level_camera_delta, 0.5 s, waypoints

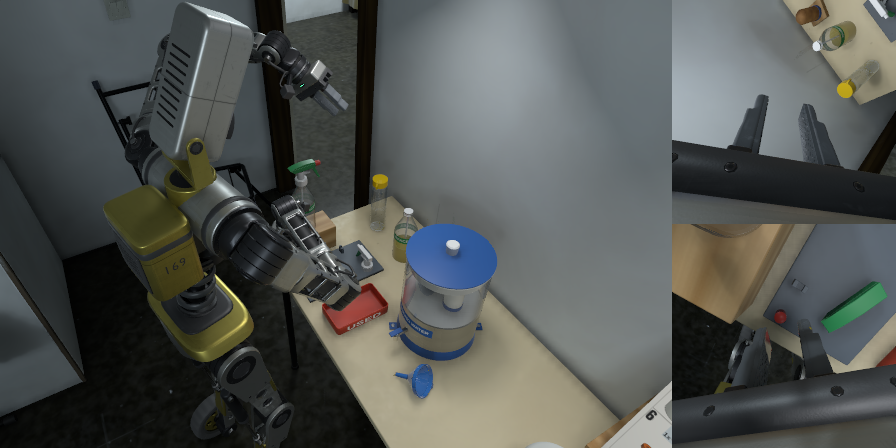R -133 1064 1017, 5 99 13, 96 -2 -28, 29. L -1 619 1099, 70 70 -8, -57 64 52, 32. Base. Camera 1151, -1 68 73, 100 1 0

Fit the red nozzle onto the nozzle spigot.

R494515499497499503500 L500500500 B500500500
